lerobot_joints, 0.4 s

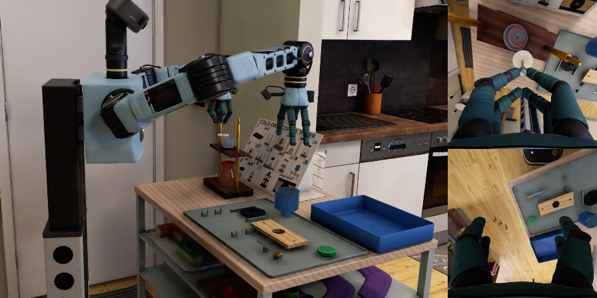R joints 122 40 -108 80 113 -98 -53, 524 -231 1214, 0 0 -100, 0 100 0, 112, tips 19 -66 131, 19 66 131, -19 66 131, -19 -66 131. L joints 97 80 -84 93 -88 103 -45, 441 461 1130, 0 -1 -100, 53 -85 1, 6, tips 19 12 130, 19 -11 130, -19 -6 128, -19 6 129. Torso joints 782. Base. Camera 89 -1596 1509, 17 96 -23, 98 -17 3
{"right_j1.pos": 122.2, "right_j2.pos": 40.2, "right_j3.pos": -108.3, "right_j4.pos": 79.7, "right_j5.pos": 113.1, "right_j6.pos": -97.6, "right_j7.pos": -52.8, "right_grip.pos": 100, "right_thumb_x.pos": 18.6, "right_thumb_y.pos": -65.9, "right_thumb_z.pos": 131.1, "right_index_x.pos": 18.6, "right_index_y.pos": 65.8, "right_index_z.pos": 131.2, "right_middle_x.pos": -18.6, "right_middle_y.pos": 65.8, "right_middle_z.pos": 131.2, "right_ring_x.pos": -18.6, "right_ring_y.pos": -65.7, "right_ring_z.pos": 131.2, "left_j1.pos": 97.0, "left_j2.pos": 80.1, "left_j3.pos": -83.8, "left_j4.pos": 93.0, "left_j5.pos": -87.7, "left_j6.pos": 103.0, "left_j7.pos": -44.6, "left_grip.pos": 6, "left_thumb_x.pos": 18.6, "left_thumb_y.pos": 11.8, "left_thumb_z.pos": 130.2, "left_index_x.pos": 18.6, "left_index_y.pos": -10.6, "left_index_z.pos": 130.4, "left_middle_x.pos": -18.6, "left_middle_y.pos": -5.9, "left_middle_z.pos": 128.4, "left_ring_x.pos": -18.6, "left_ring_y.pos": 5.7, "left_ring_z.pos": 128.6, "t1.pos": 782.5, "forward.pos": 0.0, "left.pos": 0.0, "turn_left.pos": 0.0}

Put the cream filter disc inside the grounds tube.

{"right_j1.pos": 122.2, "right_j2.pos": 40.2, "right_j3.pos": -108.3, "right_j4.pos": 79.8, "right_j5.pos": 113.1, "right_j6.pos": -97.6, "right_j7.pos": -52.8, "right_grip.pos": 100, "right_thumb_x.pos": 18.6, "right_thumb_y.pos": -65.8, "right_thumb_z.pos": 131.2, "right_index_x.pos": 18.6, "right_index_y.pos": 65.7, "right_index_z.pos": 131.2, "right_middle_x.pos": -18.6, "right_middle_y.pos": 65.7, "right_middle_z.pos": 131.2, "right_ring_x.pos": -18.6, "right_ring_y.pos": -65.7, "right_ring_z.pos": 131.2, "left_j1.pos": 97.4, "left_j2.pos": 80.5, "left_j3.pos": -83.1, "left_j4.pos": 89.9, "left_j5.pos": -88.9, "left_j6.pos": 103.9, "left_j7.pos": -50.3, "left_grip.pos": 0, "left_thumb_x.pos": 18.6, "left_thumb_y.pos": 2.9, "left_thumb_z.pos": 126.2, "left_index_x.pos": 18.6, "left_index_y.pos": 4.9, "left_index_z.pos": 122.7, "left_middle_x.pos": -18.6, "left_middle_y.pos": 3.1, "left_middle_z.pos": 124.1, "left_ring_x.pos": -18.6, "left_ring_y.pos": -3.5, "left_ring_z.pos": 124.2, "t1.pos": 782.5, "forward.pos": 0.0, "left.pos": -0.2, "turn_left.pos": 0.0}
